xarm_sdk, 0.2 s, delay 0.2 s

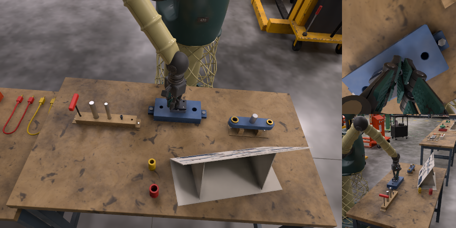R 630 -206 948, 0 0 -100, -87 -50 0, 6. Camera 1292 -349 1744, -60 12 -79, 13 99 6
arm.set_servo_cartesian([629.5, -206.1, 948.1, -180.0, 0.1, -59.9])
arm.set_gripper_position(49)

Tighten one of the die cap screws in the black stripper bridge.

arm.set_servo_cartesian([630.5, -204.9, 948.3, -179.7, -0.2, -61.4])
arm.set_gripper_position(283)
